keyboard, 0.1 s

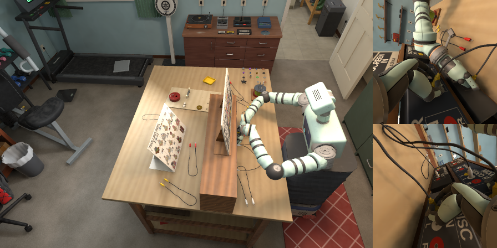R 286 1369 959, -39 89 -22, -18 -30 -94, 2, tips 18 29 89, 15 49 92, 5 38 53. L 282 1251 970, -42 91 7, -16 0 -99, 1, tips 18 -30 90, 16 -48 92, 5 -38 52. Base. Camera 1413, -5 76 65, 100 6 0

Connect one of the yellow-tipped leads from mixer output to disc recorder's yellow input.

R> d4 s1 z2 thumb 0 -2 0 L> x1
